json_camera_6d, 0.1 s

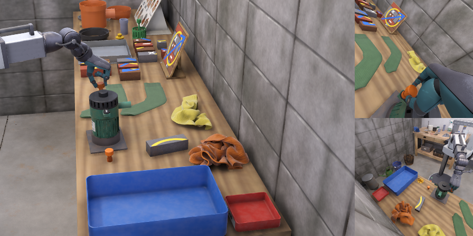R -297 -133 1941, -2 89 45, 88 -20 42, 6, tips 16 29 122, 15 67 123, 7 32 71, -8 28 64, -17 31 57. Base. Camera 990, 1 -89 -46
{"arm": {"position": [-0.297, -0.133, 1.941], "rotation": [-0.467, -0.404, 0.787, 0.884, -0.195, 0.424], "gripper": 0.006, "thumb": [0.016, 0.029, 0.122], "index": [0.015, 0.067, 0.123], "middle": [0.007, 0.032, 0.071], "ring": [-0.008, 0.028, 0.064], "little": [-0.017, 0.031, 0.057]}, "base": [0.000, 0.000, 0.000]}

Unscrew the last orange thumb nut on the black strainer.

{"arm": {"position": [-0.298, -0.132, 1.940], "rotation": [-0.807, -0.286, 0.516, 0.590, -0.355, 0.725], "gripper": 0.000, "thumb": [0.019, 0.064, 0.104], "index": [0.022, 0.028, 0.107], "middle": [0.007, 0.032, 0.071], "ring": [-0.008, 0.029, 0.064], "little": [-0.017, 0.031, 0.057]}, "base": [0.000, 0.000, 0.000]}
